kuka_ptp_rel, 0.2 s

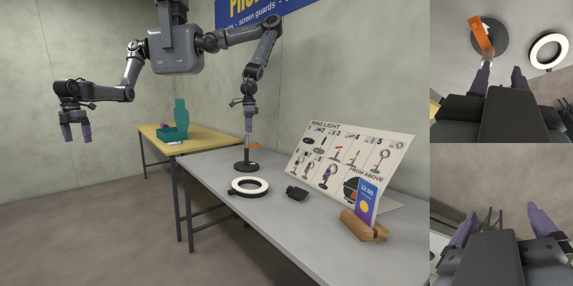R joints 33 -3 -4 66 1 -99 4, 610 -198 242, 0 0 -100, 0 -100 0, 94. L joints -3 101 -50 122 -33 -16 -150, 230 482 223, 8 1 -100, 98 20 8, 42. Torso joints 690. Base. Camera 1237 574 417, -93 -25 -25, -26 97 -3

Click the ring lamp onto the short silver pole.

L: PTP_REL {A1 0.70, A2 -4.52, A3 -1.65, A4 -6.96, A5 8.32, A6 -0.74, A7 9.37}
L: GRIP(49.9)
